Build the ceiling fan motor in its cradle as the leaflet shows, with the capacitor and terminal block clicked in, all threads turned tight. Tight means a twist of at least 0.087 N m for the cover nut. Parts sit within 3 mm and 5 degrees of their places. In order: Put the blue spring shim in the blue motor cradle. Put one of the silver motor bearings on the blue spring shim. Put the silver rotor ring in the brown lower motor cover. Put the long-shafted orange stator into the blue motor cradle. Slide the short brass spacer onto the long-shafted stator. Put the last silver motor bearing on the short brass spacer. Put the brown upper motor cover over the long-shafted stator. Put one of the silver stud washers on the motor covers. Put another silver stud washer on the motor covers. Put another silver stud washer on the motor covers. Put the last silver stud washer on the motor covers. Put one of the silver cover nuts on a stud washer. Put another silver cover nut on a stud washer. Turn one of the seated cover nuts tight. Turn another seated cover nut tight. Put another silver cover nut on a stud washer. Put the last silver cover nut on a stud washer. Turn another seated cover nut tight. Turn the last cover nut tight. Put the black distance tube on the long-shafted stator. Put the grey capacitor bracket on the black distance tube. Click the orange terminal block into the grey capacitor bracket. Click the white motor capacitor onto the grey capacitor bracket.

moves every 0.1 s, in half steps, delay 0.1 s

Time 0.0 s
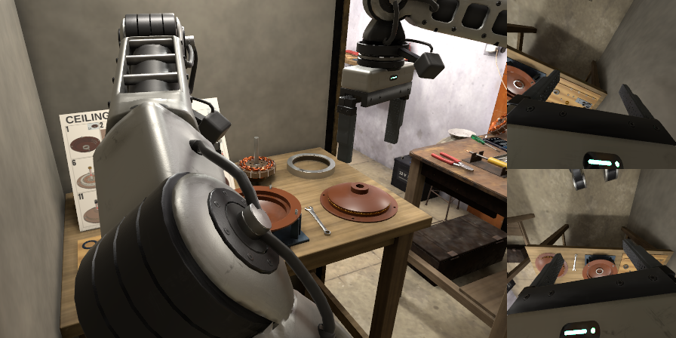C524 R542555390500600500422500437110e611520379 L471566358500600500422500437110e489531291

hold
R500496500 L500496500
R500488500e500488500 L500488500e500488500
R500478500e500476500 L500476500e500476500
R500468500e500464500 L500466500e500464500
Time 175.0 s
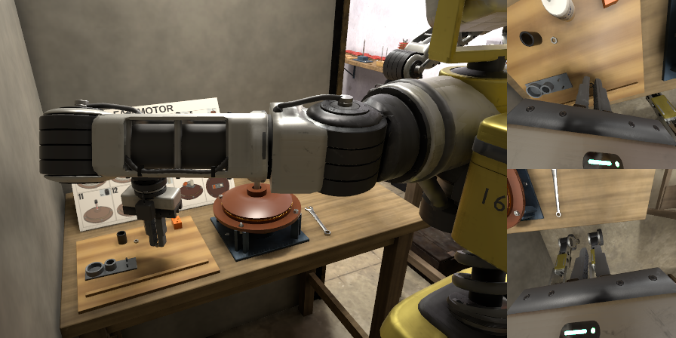C524 R571587444500600500586500551013e633503470 L446621423500600500599500486009e447538356

L575460561500484500500e509484559
L575460561500484500500e513482565
L575460561498484499500
L574462563500486500500
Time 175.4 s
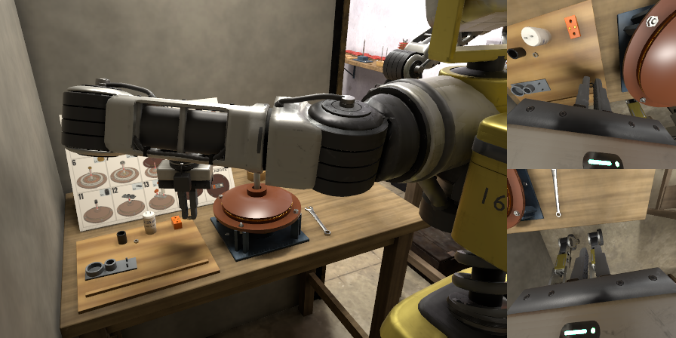C524 R571587444500600500586500551013e633503470 L462612436500600500600500498009e449534369

L573462563500486500500
L575464561501484498500
L577470562501484498500
L578480564500484500500
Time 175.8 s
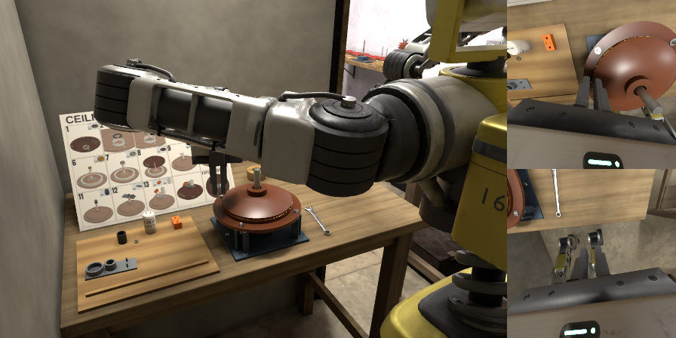C524 R572587444500600500586500551013e632504470 L478604449500600500600500509009e454531384

L578492566500484500500
L580504565500484500500
L578516564502486501500e561506572
L571522560502486501500
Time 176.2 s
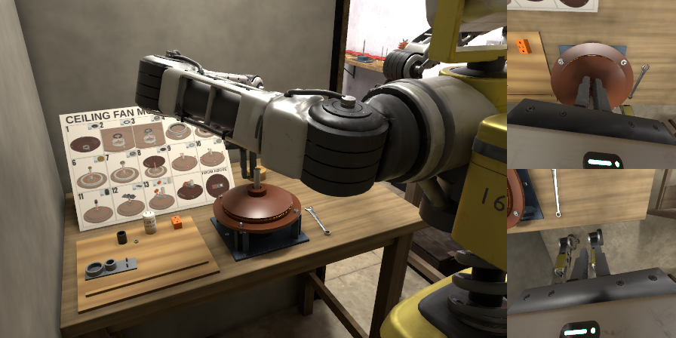C524 R572587444500600500586500551013e632504470 L495602463500600499598500521009e465531400

L551526543500490500500
L532528525500494500500
L513520511
hold
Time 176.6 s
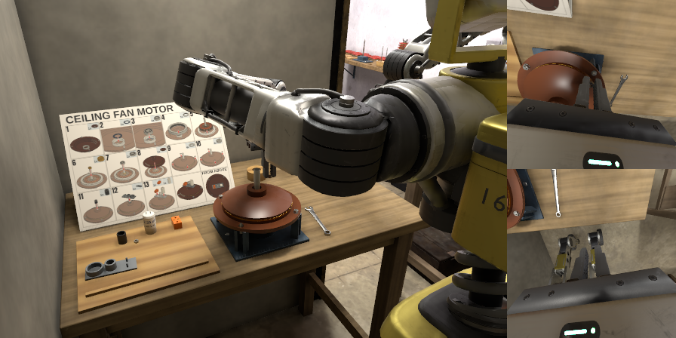C524 R572587444500600500586500551013e633504470 L507607473500600499596500528009e476534411

hold
hold
hold
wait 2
L498514508501500498500
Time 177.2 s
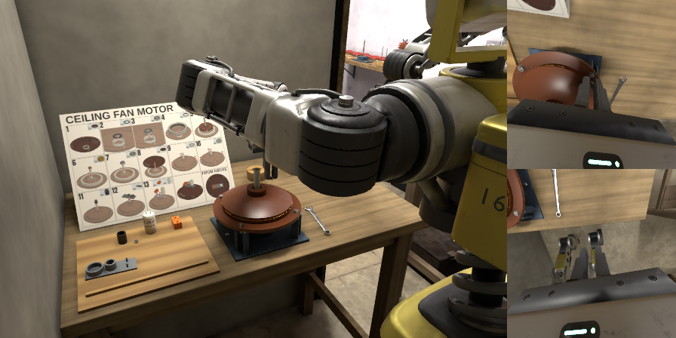C524 R572587444500600500586500551013e633504470 L507608473500600500596500529009e476535411

L496528513
L497530510
L497520501
L498510499
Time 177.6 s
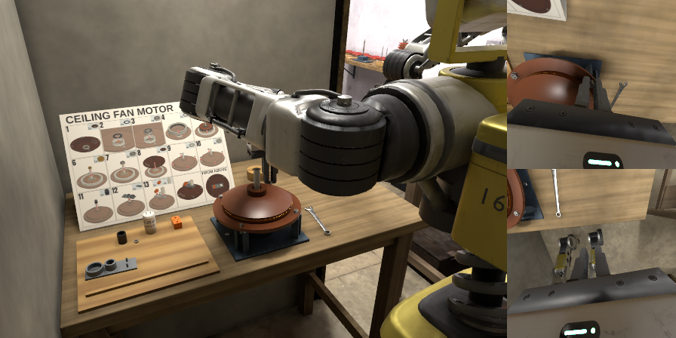C524 R572587444500600500586500551013e633504470 L507613475501600500596499529009e477538412

hold
hold
L502502501500548500500
L504502501502598501500
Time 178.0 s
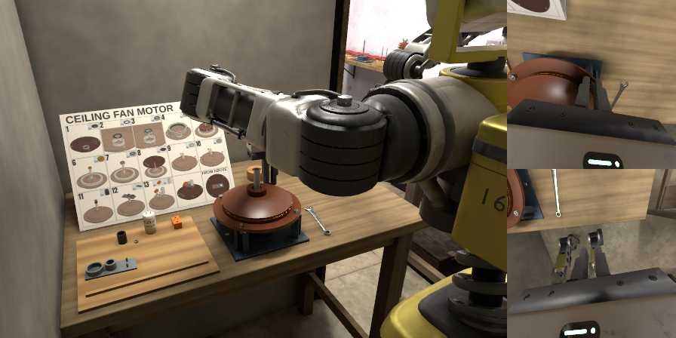C524 R572587444500600500586500551013e633504470 L507614475501600500599499516009e477539412

L504502499502618501500
L503502499500618500500
L503502499500618500500
L501502498500612500504
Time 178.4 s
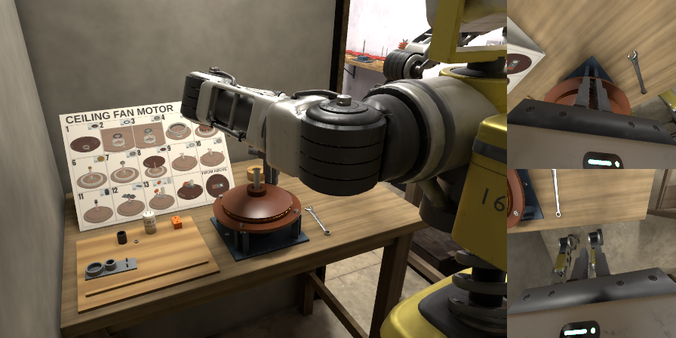C524 R572587444500600500586500551013e633504470 L508614475500600500582500443009e477540412

L501504498500570500500
L500506500500526500500
hold
hold
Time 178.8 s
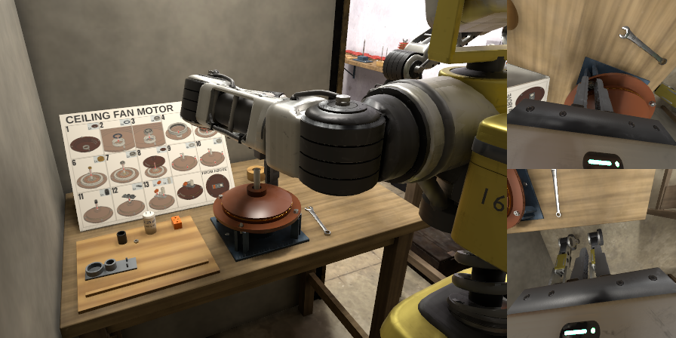C524 R571587444500600500586500551013e633504470 L508615474500600500551500414013e477541412

hold
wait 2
L498472499
L491444495500494500500
L464438482500470500500
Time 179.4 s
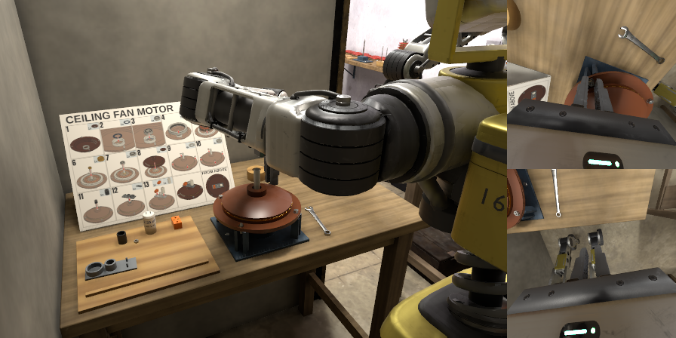C524 R571587444500600500586500551013e633504470 L508611474500600500552500415013e477540412

L434452469500446500503e454460458
Re497492497 L410472459500430500500e444472445
L401488454500422500500e444484438
L398502451498420499500
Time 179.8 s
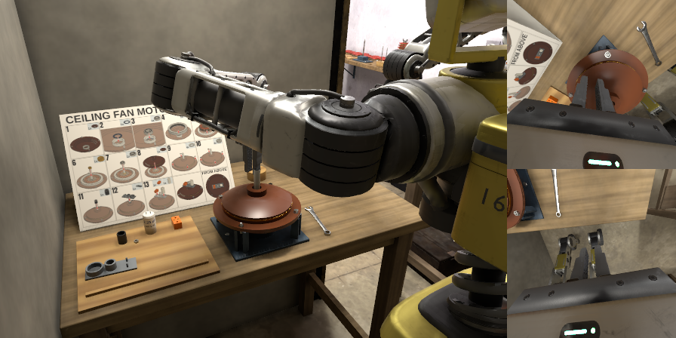C524 R571587444500600500586500551013e632503469 L493602467500600500582500443016e468532403

L398506451498418499500
L397510453500418500500
L397514453500418500503
L400518452500420500500
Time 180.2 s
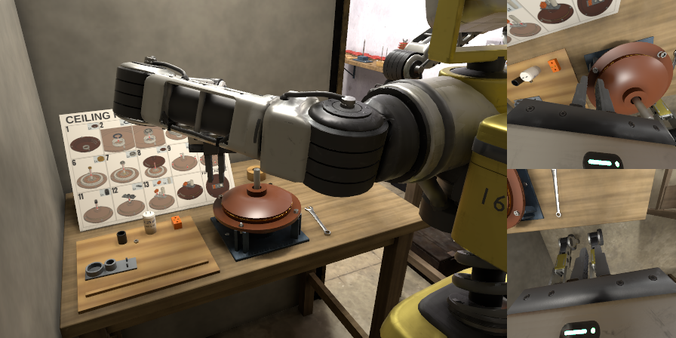C524 R571587444500600500586500551013e632503469 L468604456501600500600499508019e456532386

L400518452500420500500
L397518453498418499500
L397518453498418499500
L401526454499422502500
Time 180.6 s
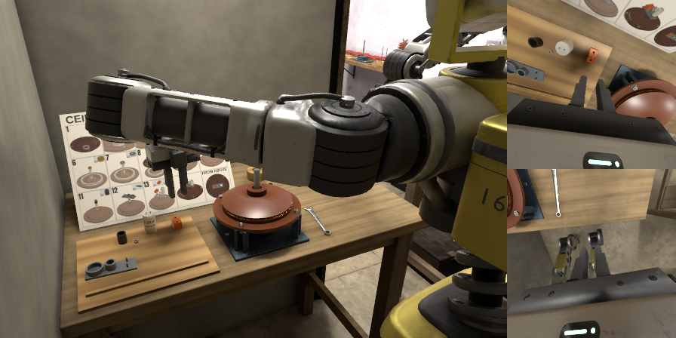C524 R572587444500600500586500551013e632503469 L448607447501600500582499558019e452534378

L407536456499426502500e492512479
L420554462500434500500
L436568469500448500500
L462570482499470502500
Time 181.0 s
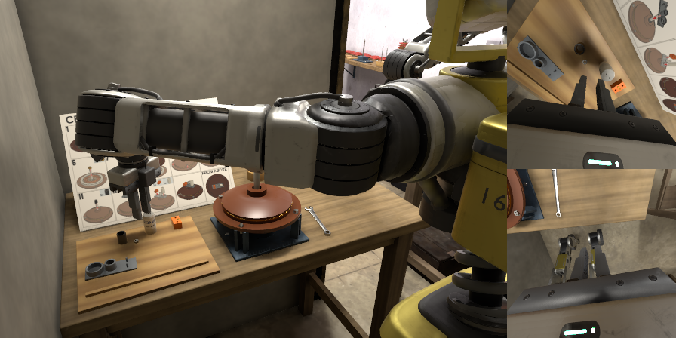C524 R572587444500600500586500551013e632503469 L430617438501600500542499591019e450537372

L485556493499488502500
L498532499
hold
hold
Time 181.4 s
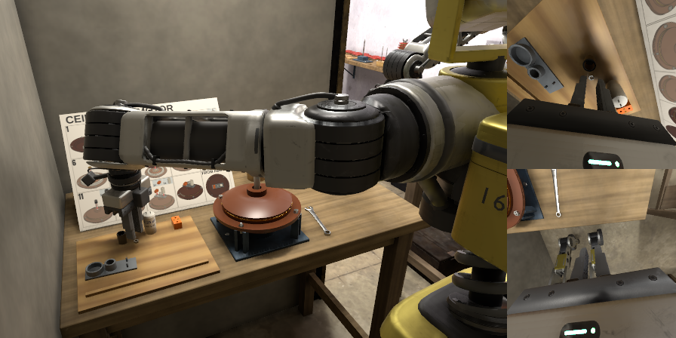C524 R572587444500600500586500551013e632503469 L426627436500600500533500594019e451543374

L500498500500500500500
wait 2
L504510499500502500500
L509522499500504500500
L507526498500504500500
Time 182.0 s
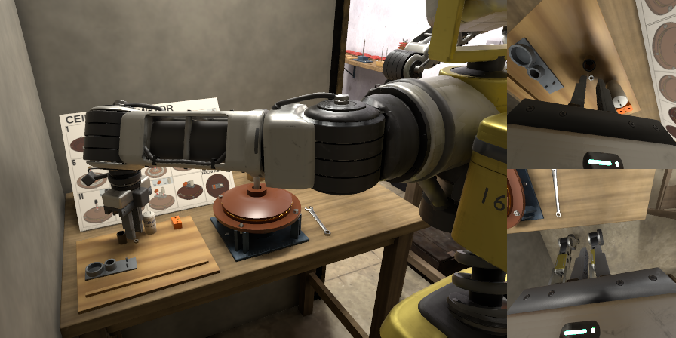C524 R572587444500600500586500551013e632503469 L426627436500600500533500594019e451544374

L503522499
L500514500
hold
hold
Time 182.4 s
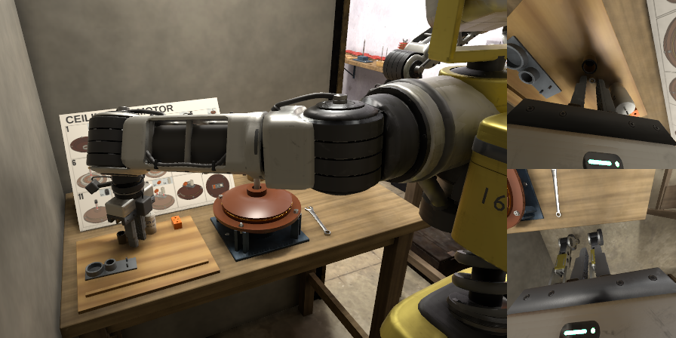C524 R571587444500600500586500551013e632503469 L427632436500600500535500594019e451546375

L500498500500500500488
hold
L500500500
hold
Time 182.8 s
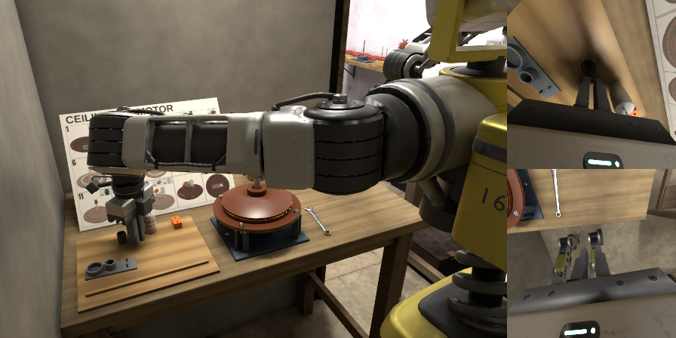C524 R572587444500600500586500551013e632503469 L427632436500600500535500594009e451546375

L500500500500500500497
L500500500500500500504
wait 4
R483496507500504500500 L504474499500502500500
R464494516500508500500 L513450498500506500500
R441506528500514500500 L544444493500520500500
R423520537500518500500 L577454489500534500500
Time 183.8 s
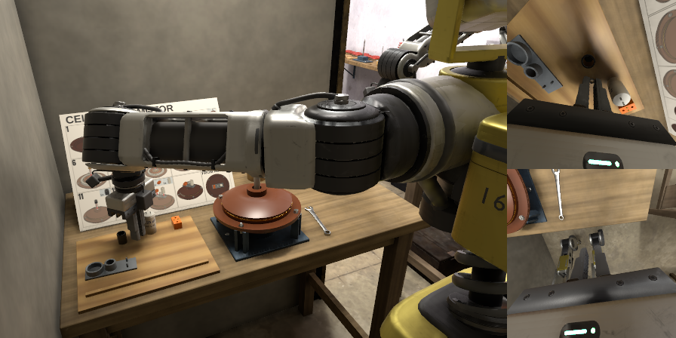C524 R568587446500600500587500549013e629502470 L429626436500600500537500593009e450543373

R413530542500520500500 L597462486500542500500
R412530541500520500500 L603468484498544499500
R412530541499520502500 L605470485499544497500e498478487
R412532541501522503500 L605470487501544498500e500476494
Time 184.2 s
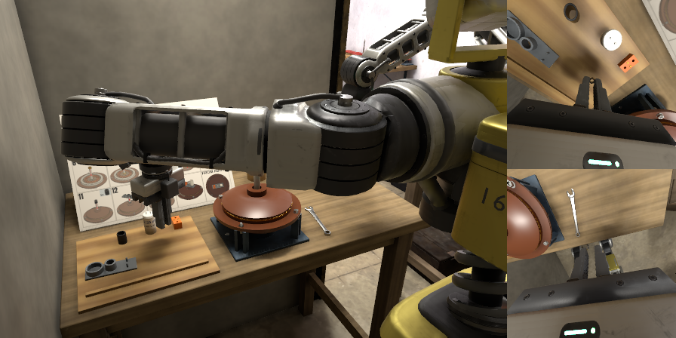C524 R550592454501600500593499536013e613506472 L448617433499600500561500579009e448537365

R412532541502522501500 L605470487501546498500
R412532541502520501503 L605470485498546499500
R412532541501520503500 L605472485498544499500
R413534542499520502500 L601478486500542500500
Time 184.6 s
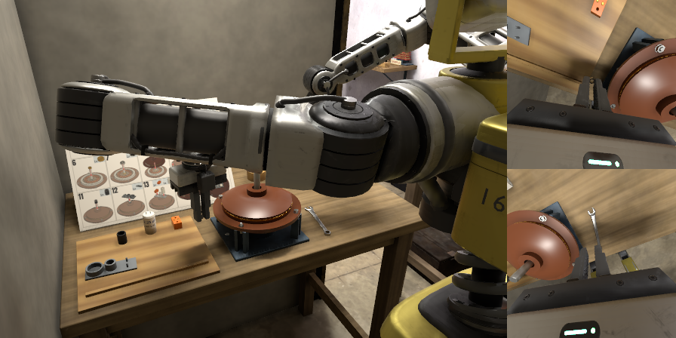C524 R531599463501600500598499521013e596514472 L470611430500600500584500554009e448533365

R413532542500520500500 L581488488501536498500
R418532539502520501500 L559496493501526498500
R434528530501516503500 L532502498499514497500
R455520522501510503500 L511502499
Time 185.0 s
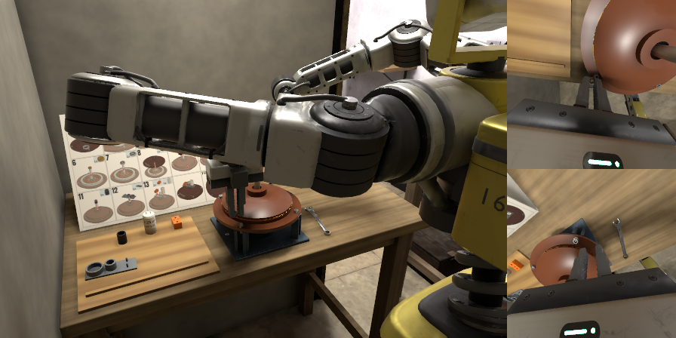C524 R513606472501600500600499506016e580525467 L488608427500600501595500530009e449531370

R477510514 L500500500500500500500
R492504504502502501500
L500500500
R500500500500500500500
